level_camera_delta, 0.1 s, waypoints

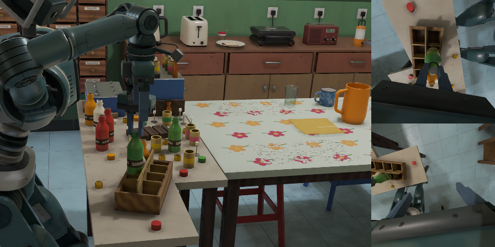R -88 410 1193, 0 100 0, 20 0 -98, 110. L -127 608 1537, -1 100 0, -95 -1 30, 23. Base. Camera 838, 2 35 94, 100 -5 0

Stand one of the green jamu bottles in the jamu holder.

R500500500 L500541500501500500477 B501500500
